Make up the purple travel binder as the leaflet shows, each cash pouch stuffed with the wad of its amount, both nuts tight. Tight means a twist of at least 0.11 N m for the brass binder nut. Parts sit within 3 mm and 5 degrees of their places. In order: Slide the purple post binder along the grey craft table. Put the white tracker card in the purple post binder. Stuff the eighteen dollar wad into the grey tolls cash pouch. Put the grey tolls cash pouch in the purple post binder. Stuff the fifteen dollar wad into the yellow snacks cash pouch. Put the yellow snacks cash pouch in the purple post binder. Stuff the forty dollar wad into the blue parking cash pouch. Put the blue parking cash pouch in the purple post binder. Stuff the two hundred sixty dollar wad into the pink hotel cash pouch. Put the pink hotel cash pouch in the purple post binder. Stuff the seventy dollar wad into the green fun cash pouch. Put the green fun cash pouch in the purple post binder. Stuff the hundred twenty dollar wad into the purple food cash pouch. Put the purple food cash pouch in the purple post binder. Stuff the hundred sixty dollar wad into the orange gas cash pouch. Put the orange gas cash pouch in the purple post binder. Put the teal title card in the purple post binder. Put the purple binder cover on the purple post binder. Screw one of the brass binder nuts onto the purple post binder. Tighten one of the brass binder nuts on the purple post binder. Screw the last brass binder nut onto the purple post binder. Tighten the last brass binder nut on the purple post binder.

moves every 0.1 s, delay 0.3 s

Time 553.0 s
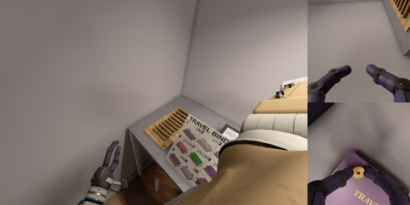C539 R653649329500600500599500483014t500484646i500515646e608545321 L461608316514500599500600500024t500520646i500480646e411602208 E460539

R499498498501560499500
R499498498501560499500
R499498498500559500500
R500498498500560501500
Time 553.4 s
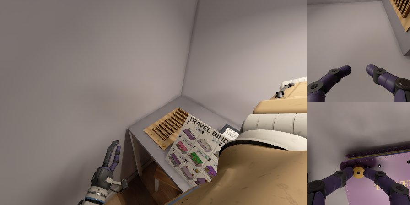C539 R653649329501600501552500414014t500484646i500515646e608544321 L461608316514500599500600500024t500520646i500480646e411602208 E460539

R500498498500560500500
R499498498500560500500
R499498499501559500500
R499498499501560500500
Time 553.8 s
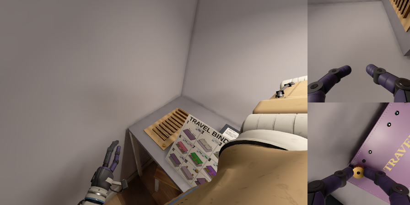C539 R653649328501600500469500405014t500484646i500515646e608544321 L461608316514500599500600500024t500520646i500480646e411602208 E460539

R499498499501559500500
R499498499500559500500
R499498499500559501500
R499498499501559500500
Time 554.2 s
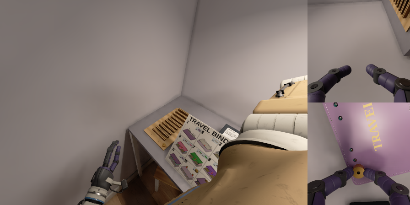C539 R652649329501600500408501461014t500484646i500515646e608544322 L461608316514500599500600500024t500520646i500480646e411602208 E460539

R499498499501560500500
R499498499501560500500
R499499499501559501500
R499498499500558501500
